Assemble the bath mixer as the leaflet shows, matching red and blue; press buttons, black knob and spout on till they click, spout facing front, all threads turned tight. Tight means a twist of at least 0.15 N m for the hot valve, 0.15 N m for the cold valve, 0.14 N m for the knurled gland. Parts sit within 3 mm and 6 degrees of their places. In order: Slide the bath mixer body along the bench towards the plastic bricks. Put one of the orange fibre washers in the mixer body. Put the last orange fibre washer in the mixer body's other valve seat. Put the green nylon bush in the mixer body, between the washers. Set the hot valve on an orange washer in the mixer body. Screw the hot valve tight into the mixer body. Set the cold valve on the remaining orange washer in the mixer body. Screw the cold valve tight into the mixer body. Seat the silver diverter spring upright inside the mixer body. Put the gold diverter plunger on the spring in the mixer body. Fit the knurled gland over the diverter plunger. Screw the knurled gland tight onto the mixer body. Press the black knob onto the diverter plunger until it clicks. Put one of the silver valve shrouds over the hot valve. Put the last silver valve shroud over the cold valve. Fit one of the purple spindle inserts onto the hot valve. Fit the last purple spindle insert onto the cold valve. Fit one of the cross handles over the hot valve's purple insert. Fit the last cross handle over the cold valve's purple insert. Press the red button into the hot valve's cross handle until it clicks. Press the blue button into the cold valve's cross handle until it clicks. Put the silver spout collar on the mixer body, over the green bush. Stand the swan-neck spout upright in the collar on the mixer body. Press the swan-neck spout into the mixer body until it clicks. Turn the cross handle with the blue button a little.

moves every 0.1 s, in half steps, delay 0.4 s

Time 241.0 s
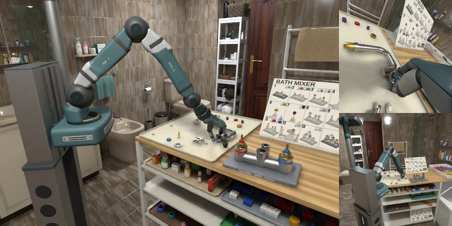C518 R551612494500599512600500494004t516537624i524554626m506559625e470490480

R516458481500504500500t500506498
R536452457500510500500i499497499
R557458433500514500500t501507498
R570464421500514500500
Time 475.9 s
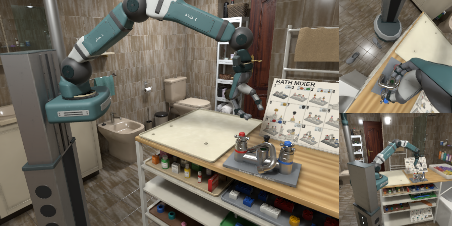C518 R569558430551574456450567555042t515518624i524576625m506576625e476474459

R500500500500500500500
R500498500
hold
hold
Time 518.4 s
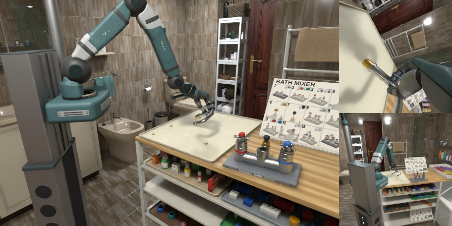C518 R546585515546586479569480569015t515530624i523560626m506561624e467465492

R507464428470498475500
R509464429470500475500
R509464429470502475500t501529488m500491496
R509466431468502477500
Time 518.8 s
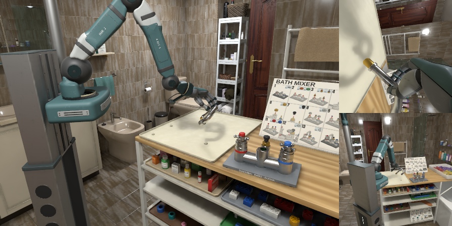C518 R548577500564570467562480576015t516530624i523560626m506560624e465461486

R509466431468504477500
R509466431468504477500
R509466431468506479500
R509468433466508481500
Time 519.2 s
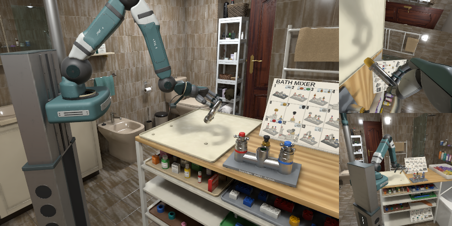C518 R550568486575549455558485580015t516530624i523560626m506560624e465460481

R510468435468508481500
R510470439470508483500
R507476452475508487500
R503484468483506490500
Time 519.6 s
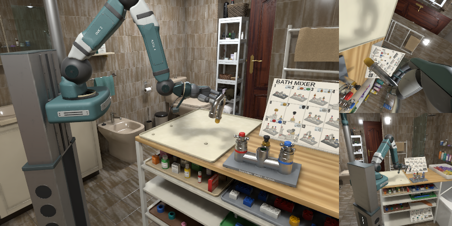C518 R552560472579525444559494581014t517530624i523560626m507560624e466461476

R502492484
Rt499529488
hold
hold
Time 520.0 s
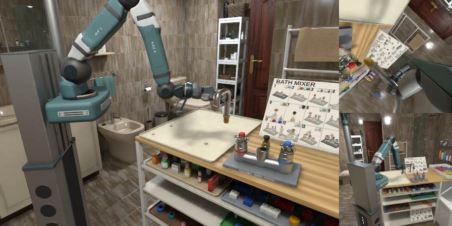C518 R554554460577503437563504578014t517531624i523560626m507560624e468462472

hold
hold
hold
R513482491498502502500
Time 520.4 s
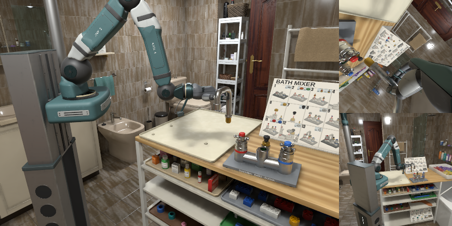C518 R554553458577499436564505577014t516531624i523560626m507560624e468463471

R530470479498504502500
R558482462500506500500
R580508448502510500500
R592530441502510502500
R590542441500510502500
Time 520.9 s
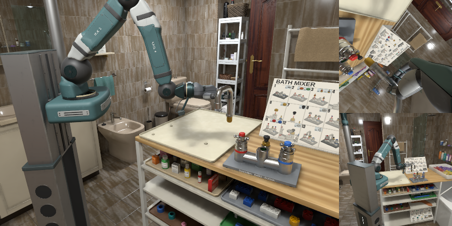C518 R556550457576499435565506576014t516531624i523561626m507560624e468462471

R573560451500508502500
R556574463
R532570481
R511552493
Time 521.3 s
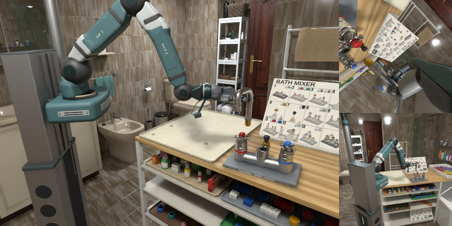C518 R572553445572500431569505572014t516531624i523561626m507561624e472467467

R500526500500500500500t499528488
R498508502
hold
hold
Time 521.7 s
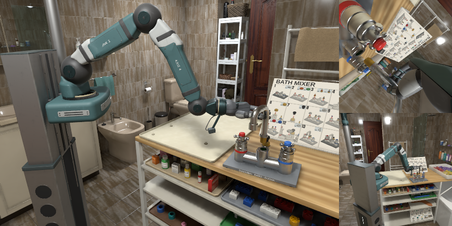C518 R582566438570500428572505570014t516531624i523561626m507561624e482482462

hold
hold
hold
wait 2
R500508498502500500500t498528489i498483493m499491496
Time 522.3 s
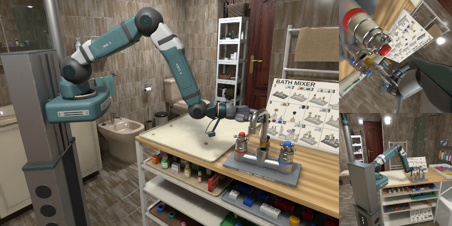C518 R582569439570501428571505570014t516531624i523561626m507561624e484485462

R500516496504500498500
R498520496504500498500
R498518500
R500512504t501528489i496485494m499489496
R499510508
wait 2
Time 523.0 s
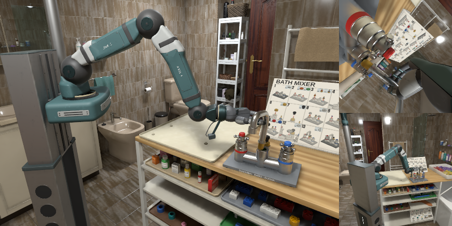C518 R582571438569502428572503570014t514531624i525559626m507562625e485487462

Rt505528490m499488495
hold
hold
hold
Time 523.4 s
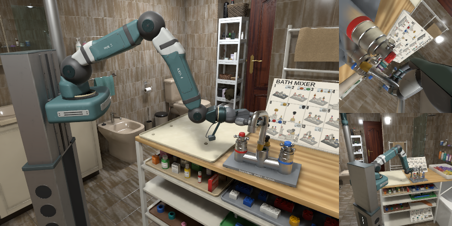C518 R582572439570501429571502570014t511531624i524559626m507562625e486488462

hold
R498498500t506528489m499487495
R498490500
R500482500
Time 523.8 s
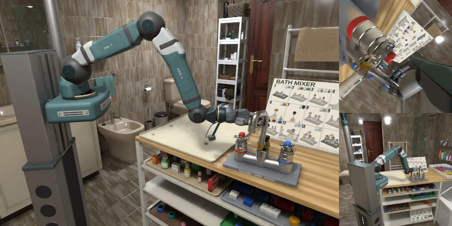C518 R582572439570501429571502570014t512531624i524559626m507562625e486488462

R500478500
hold
R498494500i497483493m499490495
hold
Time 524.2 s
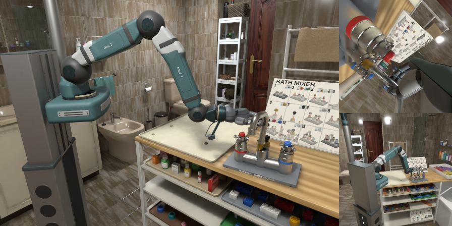C518 R582571439570502429571503570015t515531625i524560626m507561625e485487462

hold
R500498500
hold
hold
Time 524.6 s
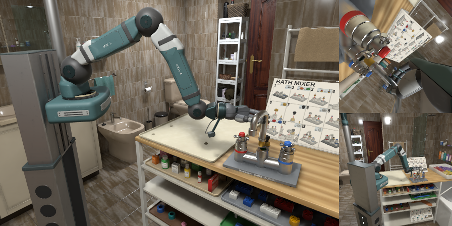C518 R582569439570502429571503570015t517531625i525560626m507560625e484485462

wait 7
R500498500
hold
Rt500529488i496484494m499491496
hold
hold
R500500498498500498500
R500502498496500498500
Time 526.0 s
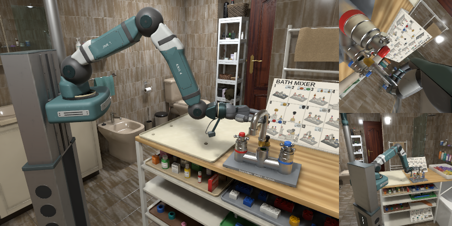C518 R582569439570502429571503570014t517530625i525560626m507560625e484485462

R500506496496500496500
R498506496496500496500
R498508496496500498500
R500508498496500498500
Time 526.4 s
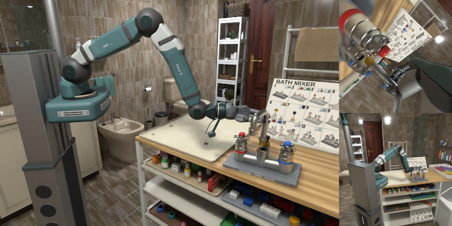C518 R582569439570501428572502570014t517531624i525561626m507561625e484485462

hold
R500502500
hold
Rt499528488i496483493
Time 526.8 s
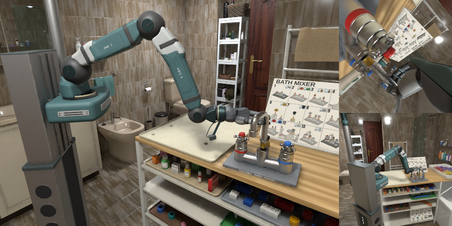C518 R582570438570497428572502570014t517531624i525561626m507561625e485488462

hold
hold
hold
R498502500
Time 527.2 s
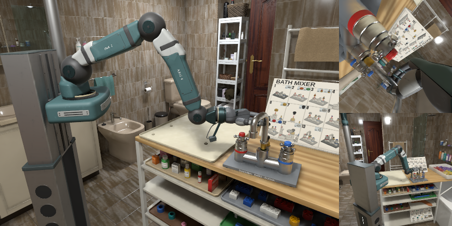C518 R582571438570496428572502570014t517531624i525561626m507561625e486489462

R498506500
R498508500
R500506500
R500504500
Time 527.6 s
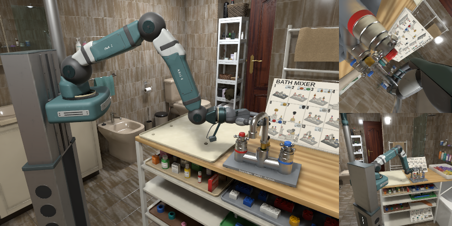C518 R582571438570496428572502570014t516531624i523561626m507561625e486489462

hold
hold
Rt498528489
hold
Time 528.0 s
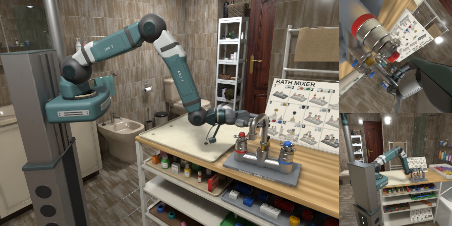C518 R582573438570496428572502570014t516531624i523561626m507561625e486490462

hold
hold
R498500502
R496502502
R496502502
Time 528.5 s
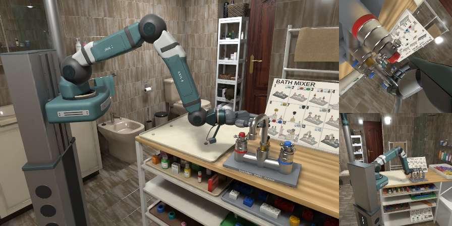C518 R582573438570496428572502570014t516531624i523561626m507561625e487490462

R498502502
R500504502
R500506500
R500506500
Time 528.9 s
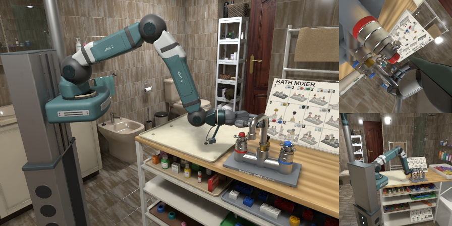C518 R581573438570496428572502570015t515531624i523561626m507561625e487490462

hold
hold
hold
hold
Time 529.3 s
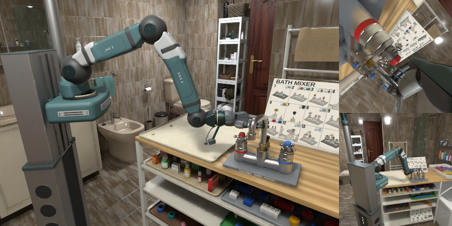C518 R581574439570496428572502570015t515531624i523561626m507561625e487491462

hold
Rm499489495
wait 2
R498500500
R498498500
R500496500
R502496500
hold
R500496502
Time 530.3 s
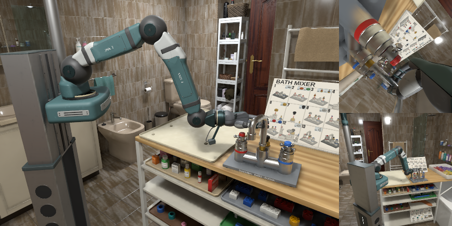C518 R581574439570496428572502570015t514531624i523561626m507561625e487491462

hold
hold
hold
hold
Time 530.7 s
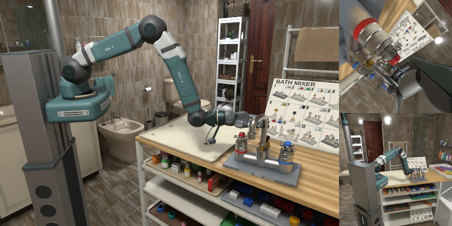C518 R582574439570496428572502570014t514531624i523561626m507561625e487491462

hold
R500498500502500500500
R502498500
R502498500502500500500t501528489
R502498502504500500500
hold
R502498500502500500500
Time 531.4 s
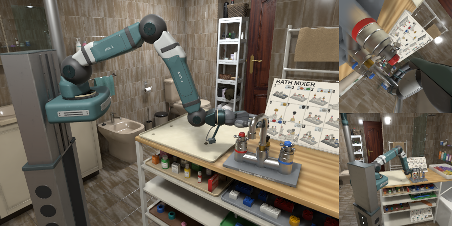C518 R582573439570497428572501570014t514531624i523561626m507561625e487491462

R500500500502500500500
R500500500
hold
hold
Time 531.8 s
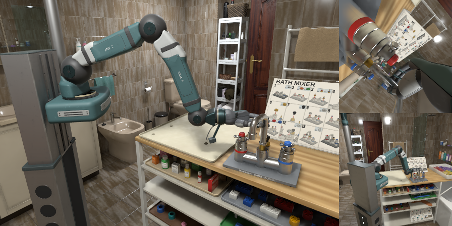C518 R582573439570499429571500570015t515531624i523561626m507561625e487490462

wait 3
R500502500
R500506498
R500508498
R500508500
hold
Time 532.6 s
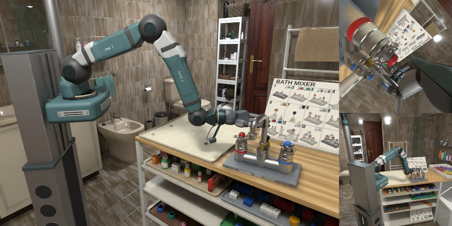C518 R582573439570499429571499570015t515531624i523561626m507561625e487490462

hold
hold
hold
hold
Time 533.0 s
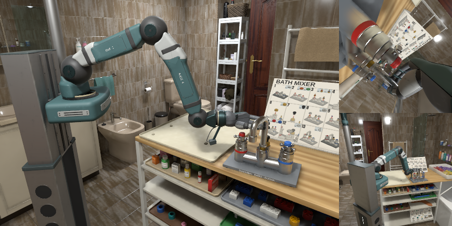C518 R582575439570499428572499570015t515531624i523561626m507561625e487492462

hold
hold
R498504498
R498508498
R498510500
R500508500
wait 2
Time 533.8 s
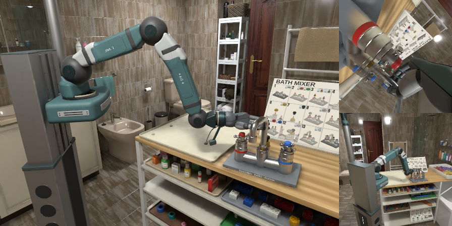C518 R582576439570499428572499570015t515531624i523561626m507561625e487492462

hold
hold
hold
hold
hold
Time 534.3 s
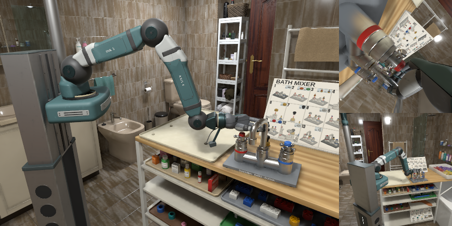C518 R582577439570499428572499570015t515531624i523561626m507561625e488494462

R498500500t500515496i499492498m499494498
R496500498t499500500i500499500m500499500
Rt500498500i500502500m500502500
R496500496t500496500i500504500m500504500
R498500498500500500500t500492499i500511499m500511500
R496498500t500487499i500515499m500513500
R485500511t500490500i500511500
R474498522500498500500t500496500i500505500
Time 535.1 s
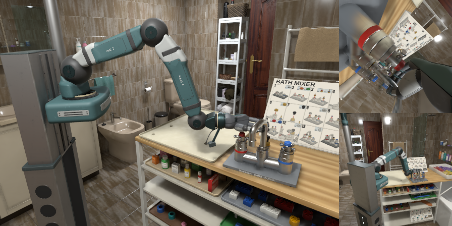C518 R582577438570499428572499570019t515528625i523562626m507562625e488493462

R465490533500496500500
R465480533498496502500
R474470520493496513500
R488466501487500525500
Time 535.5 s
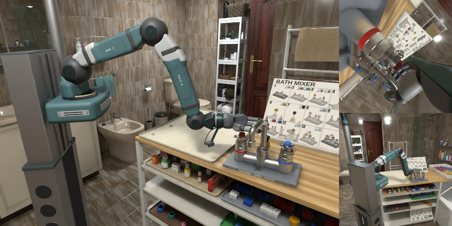C518 R580577440570499429571499570044t515517624i524576625m507575625e488493462

R495472489485500533500
R495482487485500535500
R495486489484498537500
R495486489484496537500
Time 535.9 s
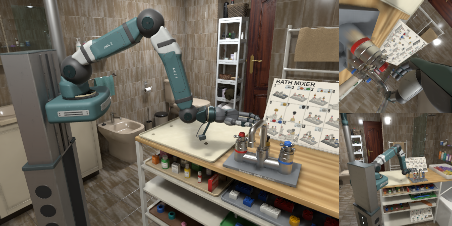C518 R574573445572501431569505572043t515517624i523576625m507576625e485486464

R495486487486496537500
R497488488487494535500
R497488490487494535500
R497486490488492535500
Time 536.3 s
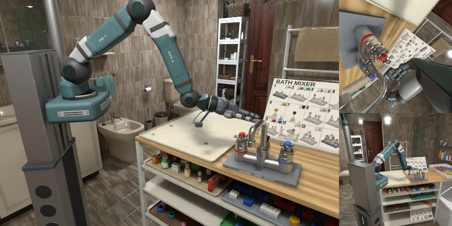C518 R573569443571511431564531571043t515517624i523576625m507576625e477474465

R495486487488492537500
R495486487488490537500
R497486488490490535500
R497488488490488535500
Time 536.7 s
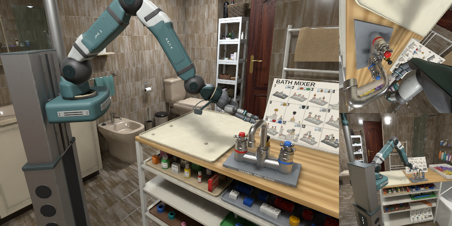C518 R572567441570522432550552569043t515517624i523576625m507576625e471467465

R497488488490488535500
R495488487492486535500
R495486487494486536500
R497486488494486536500
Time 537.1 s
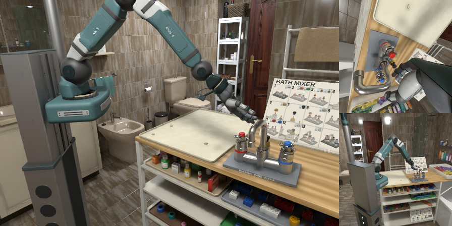C518 R571565438568534435530568567043t515517624i523576625m507576625e468463464

R497488486496486536500
R497488486496484536500
R497486486499484534500
R497486486499484534500
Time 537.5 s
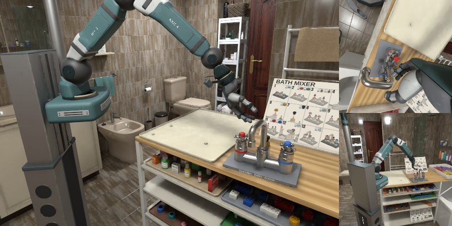C518 R570562436564548440504576565043t515517624i523576625m507576625e467462464

R497488486501482534500
R499488486503482534500
R499490486503482532500
R499492488505484531500
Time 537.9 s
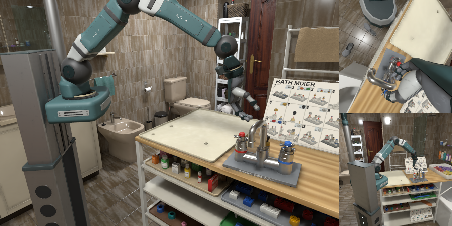C518 R569560434557562446478575562043t515517624i523576625m507576625e470466462

R497504490504488522500
R499514494503494512500
R498514498
R500506500500500502500
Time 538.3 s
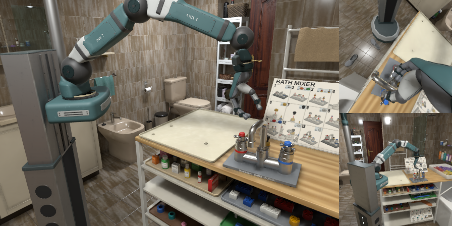C518 R568558432547575454452566558043t515517624i523576625m507576625e476473460

hold
hold
hold
hold
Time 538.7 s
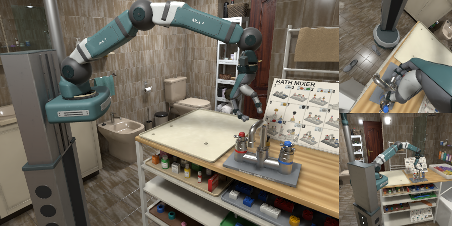C518 R568560431542580457445560557043t515517624i523576625m507576625e480479458

R507514491
R516530483
R518536480
R516528485
R507514493
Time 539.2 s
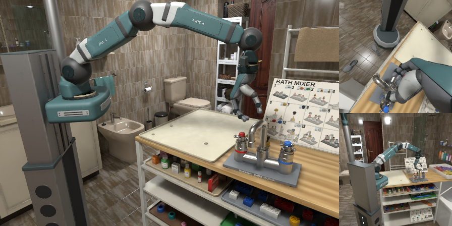C518 R568560431542580457444560557043t515517624i523576625m507576625e480480458

hold
hold
R500500500t500505500i500495500m500495500
hold
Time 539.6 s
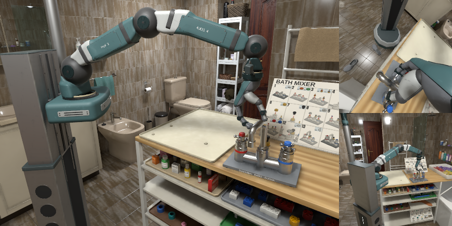C518 R571566427542580457444560557043t515517624i523576625m507576625e484486456

Ri500495500m500495500
Rt500504500i500495500m500495500
Ri500495500m500495500
Rt500504500i500495500m500495500
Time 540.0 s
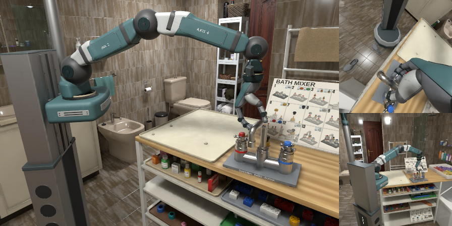C518 R571567427542580457444560557039t515520624i524574625m507573625e484487456

Rt500504500i500495500m500495500
Rt500504500i500495500m500495500
Rt500504500i500495500m500495500
Rt500504500i500495500m500495500
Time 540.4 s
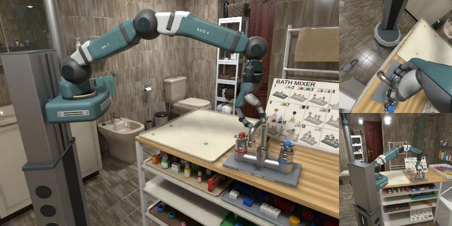C518 R571567427542580457444560557028t515524624i523567625m507567625e484487456

Rt500504500i500495500m500501500
Rt500499500i500494500
Rt500510497i499495498m499494497
Rt502522492i498490495m499487495
